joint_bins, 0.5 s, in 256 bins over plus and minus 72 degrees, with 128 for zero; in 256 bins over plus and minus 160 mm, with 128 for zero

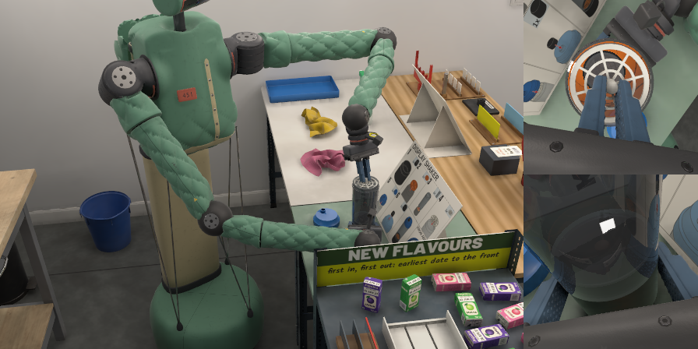R joints 41 -10 -54 54 -84 92 -93, 625 375 831, -74 58 -34, 62 78 0, 79. L joints 82 77 -96 131 -118 68 54, 620 374 1029, 34 -4 -94, -11 -99 0, 11. Torso joints 795. Base. Camera 1849 -757 2074, -73 43 -53, 53 85 -4

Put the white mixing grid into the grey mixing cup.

128 128 128 128 128 128 128 170 128 128 128 128 128 128 128 60 128 128 128 128
